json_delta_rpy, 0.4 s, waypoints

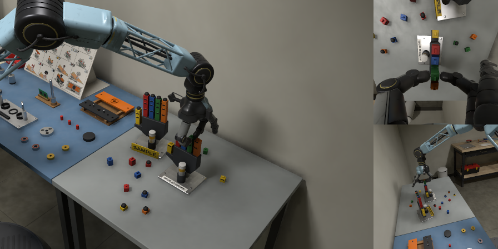R 825 -155 178, 4 3 -100, 82 57 5, 20, tips 0 -24 157, 30 109 169, 0 19 159, -30 97 175. Base. Camera 399 -1164 1022, 30 76 -58, 94 -32 7

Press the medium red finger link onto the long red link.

{"arm": {"position": {"x": -1.2, "y": -0.4, "z": 8.9}, "rotation": {"roll": 0.6, "pitch": 0.3, "yaw": 0.5}, "grip": 0.18, "thumb": {"thumb_x": 0.0, "thumb_y": -2.4, "thumb_z": 0.1}, "index": {"index_x": 0.0, "index_y": 15.1, "index_z": -11.6}, "middle": {"middle_x": 0.0, "middle_y": 6.0, "middle_z": 0.0}, "ring": {"ring_x": 0.0, "ring_y": 25.6, "ring_z": -16.3}}}
